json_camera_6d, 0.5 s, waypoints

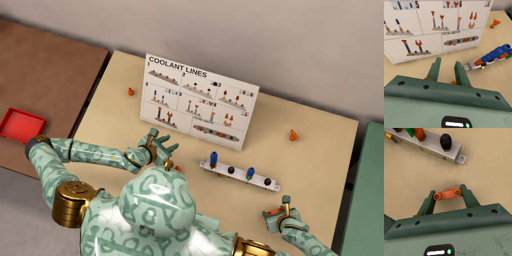R 294 301 1627, -14 -13 98, 95 -29 10, 59. L -75 52 1618, 55 -25 80, 70 66 -27, 34. Base. Camera 1663, -1 -38 -93
{"right": {"position": [0.294, 0.301, 1.627], "rotation": [-0.270, -0.949, -0.163, 0.952, -0.288, 0.099], "gripper": 0.059}, "left": {"position": [-0.075, 0.052, 1.618], "rotation": [0.459, -0.704, -0.541, 0.698, 0.663, -0.271], "gripper": 0.034}, "base": [0.000, 0.000, 0.000]}

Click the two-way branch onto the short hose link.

{"right": {"position": [0.299, 0.178, 1.534], "rotation": [0.004, -0.989, -0.151, 1.000, 0.008, -0.023], "gripper": 0.049}, "left": {"position": [-0.075, 0.051, 1.618], "rotation": [0.459, -0.704, -0.541, 0.698, 0.663, -0.271], "gripper": 0.034}, "base": [0.000, 0.000, 0.000]}
